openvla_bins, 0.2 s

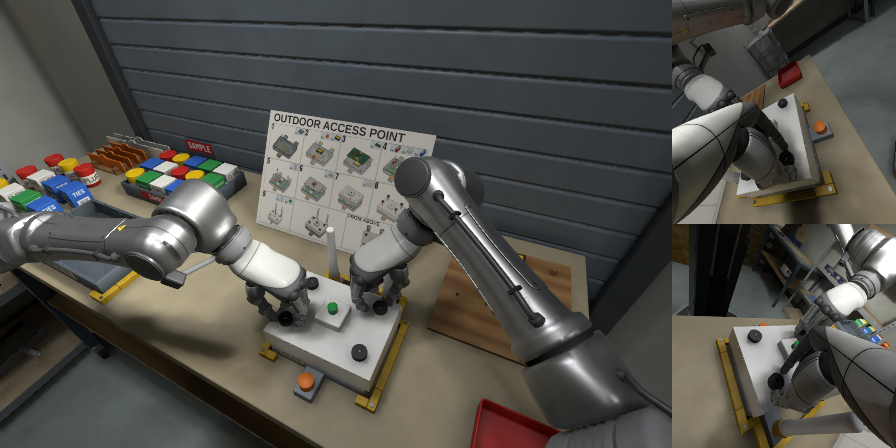R 71 138 576, 6 76 64, -98 17 -12, 16, tips 15 28 134, 16 73 135, 7 47 80, -11 43 71. L -88 160 563, 6 76 64, -98 -9 20, 15, tips 15 -28 134, 17 -72 136, 6 -47 80, -11 -44 71. Base. Camera 573, -6 -76 -64

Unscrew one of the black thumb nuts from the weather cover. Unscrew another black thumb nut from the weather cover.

130 129 125 128 128 128 36 128 127 128 128 128 128 128 128 128 128 128 128 128 128 128 128 128 128 36 128 129 128 128 128 128 128 128 128 128 128 128 128 128 128
